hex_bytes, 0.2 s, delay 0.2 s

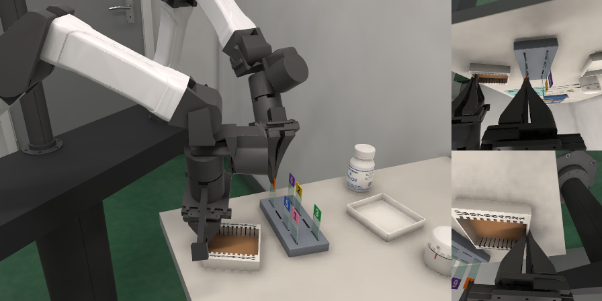R -30 439 542, 3 93 36, -100 -1 9, 2. L 93 382 667, 15 77 -62, 97 1 24, 0. Camera 457, 0 44 90, 100 -1 0

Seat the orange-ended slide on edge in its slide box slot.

7A58808258817FE93EFFF78B7FD7788058077FEFFF
